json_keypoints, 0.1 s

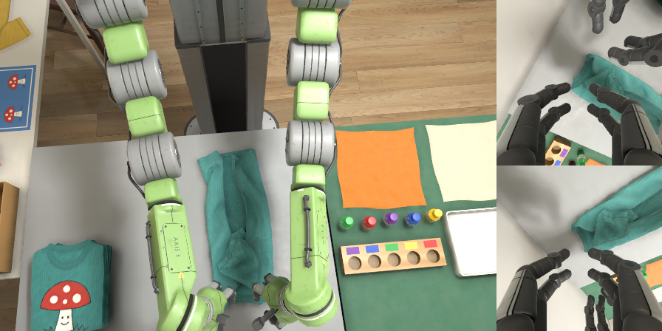R 658 -64 197, -1 21 -98, -89 44 10, 27, tips 19 -21 146, 18 21 147, -18 21 147, -18 -21 147. L 655 50 196, 1 -26 -97, -87 -48 12, 27, tips 18 21 147, 18 -21 147, -18 -21 147, -18 21 147. Base. Camera 641 1 1179, -32 3 -95, 10 100 0
{"right": {"points": [658.7, -89.4, 313.8, 679.0, -74.2, 194.2, 637.2, -53.8, 198.8], "thumb": [18.6, -21.4, 146.4], "index": [18.4, 21.3, 146.9], "middle": [-18.4, 21.3, 146.7], "ring": [-18.4, -21.0, 146.7]}, "left": {"points": [654.5, 81.2, 311.8, 634.9, 39.3, 198.6, 675.4, 61.6, 192.9], "thumb": [18.4, 21.5, 146.9], "index": [18.4, -21.2, 146.6], "middle": [-18.4, -21.0, 146.6], "ring": [-18.4, 21.3, 146.5]}, "base": [0.0, 0.0, 0.000]}

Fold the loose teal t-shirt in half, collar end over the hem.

{"right": {"points": [658.1, -89.0, 295.6, 678.2, -73.7, 176.0, 636.7, -53.4, 180.6], "index": [18.4, 21.5, 146.9], "middle": [-18.4, 21.4, 146.7], "ring": [-18.4, -20.9, 146.6]}, "left": {"points": [653.9, 80.6, 293.6, 634.5, 38.8, 180.4, 674.7, 61.0, 174.8], "index": [18.4, -21.3, 146.5], "ring": [-18.4, 21.4, 146.5]}, "base": [-0.2, 0.1, 0.000]}
